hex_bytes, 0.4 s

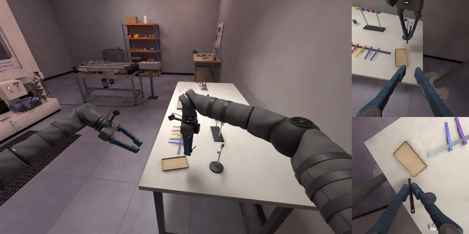R 58 476 488, 0 100 -8, 40 7 92, 8. L -177 438 481, 78 62 -8, -10 0 -100, 26. Camera 601, 0 51 86, 100 0 0

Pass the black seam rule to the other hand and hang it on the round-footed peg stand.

6229218BB80F5399E2FFA7828896F2800800800CAE
